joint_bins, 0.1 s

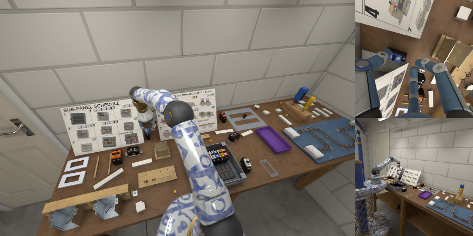R joints -5 52 24 60 -26 75 -139, 628 150 1011, -2 -11 -99, -98 20 -1, 40, tips 0 -60 147, 10 6 146, -10 6 147. Torso joints 593. Base. Camera 21 130 1624, 72 -18 -67, -25 -97 0

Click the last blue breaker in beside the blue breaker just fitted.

124 138 129 113 125 134 115 71 128 128 128 128 128 128 128 128 128 128 128 128 128
